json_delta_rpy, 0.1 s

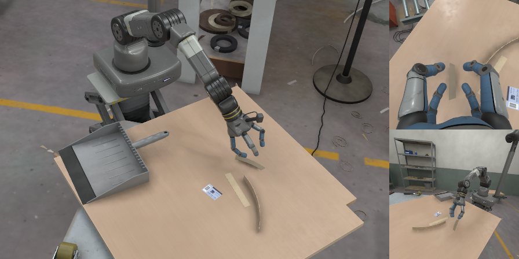R 640 101 93, 54 28 -79, -17 -89 -43, 49, tips 0 -31 123, 31 0 123, 0 31 123, -31 0 123. Camera 1468 -730 1300, -58 42 -70, 55 84 5

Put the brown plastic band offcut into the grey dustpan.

{"arm": {"position": {"x": 0.0, "y": 0.0, "z": -4.5}}}
